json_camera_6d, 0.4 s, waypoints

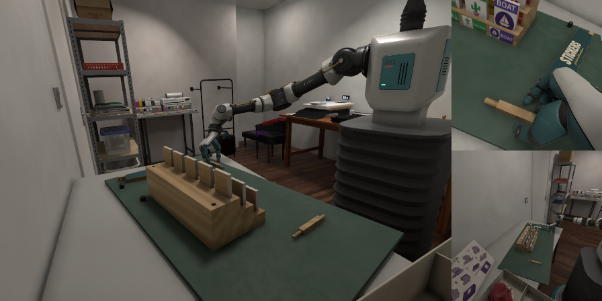R -55 48 1077, 28 96 -1, -76 21 -61, 19, tips 15 23 124, 15 71 125, 6 44 74, -10 40 66, -21 39 60. Base. Camera 387, -4 -96 -29
{"arm": {"position": [-0.055, 0.048, 1.077], "rotation": [0.582, -0.177, -0.793, -0.765, 0.211, -0.609], "gripper": 0.019, "thumb": [0.015, 0.023, 0.124], "index": [0.015, 0.071, 0.125], "middle": [0.006, 0.044, 0.074], "ring": [-0.010, 0.040, 0.066], "little": [-0.021, 0.039, 0.060]}, "base": [0.000, 0.000, 0.000]}

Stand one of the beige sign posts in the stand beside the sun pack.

{"arm": {"position": [-0.055, 0.056, 1.080], "rotation": [0.582, -0.175, -0.794, -0.765, 0.212, -0.608], "gripper": 0.015, "thumb": [0.015, 0.025, 0.124], "index": [0.015, 0.068, 0.125], "middle": [0.006, 0.044, 0.073], "ring": [-0.010, 0.040, 0.067], "little": [-0.021, 0.039, 0.060]}, "base": [0.000, 0.000, 0.000]}
